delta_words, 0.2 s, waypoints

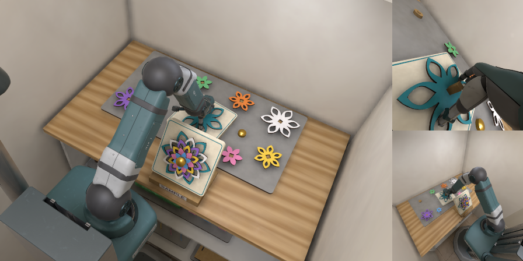R 120 1164 924, 14 99 2, 38 -7 92, 66, tips 15 -13 123, 15 94 127, 7 43 74. Base. Camera 1209, 5 81 59, 100 -7 0

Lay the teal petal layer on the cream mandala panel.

R left 1 down 2 tipaway 1 close 1t500501500i499502499m500500500 B500500500
